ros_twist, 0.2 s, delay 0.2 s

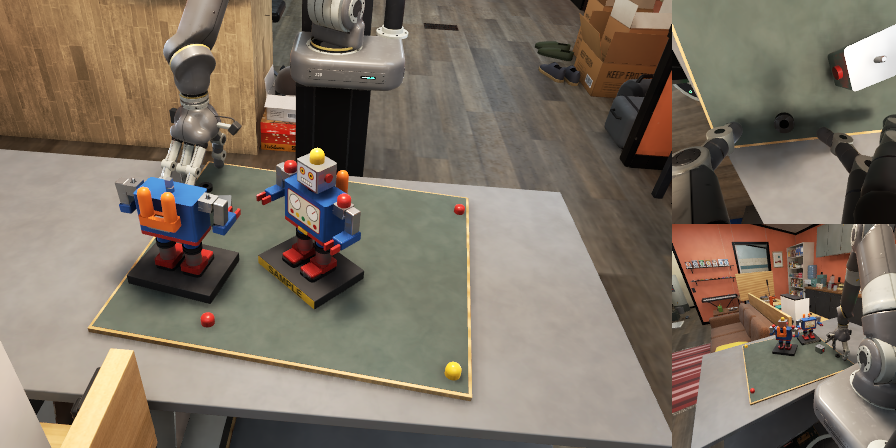R 421 -279 54, 0 0 -100, 95 -31 0, 101, tips 0 -69 176, 30 124 157, 0 56 178, -30 124 157. Base. Camera 1499 43 752, -80 -1 -60, -4 100 5

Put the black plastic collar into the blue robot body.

twist: {linear: {x: -0.002, y: -0.001, z: -0.001}, angular: {x: 0.00, y: 0.00, z: 0.00}}
gripper: {position: 0.069}
thumb: {thumb_x: 0.000, thumb_y: 0.028, thumb_z: 0.000}
index: {index_x: 0.000, index_y: 0.000, index_z: 0.000}
middle: {middle_x: 0.000, middle_y: -0.041, middle_z: -0.055}
ring: {ring_x: 0.000, ring_y: 0.000, ring_z: 0.000}
cmd_vel: {linear: {x: 0.000, y: 0.000}, angular: {z: 0.00}}
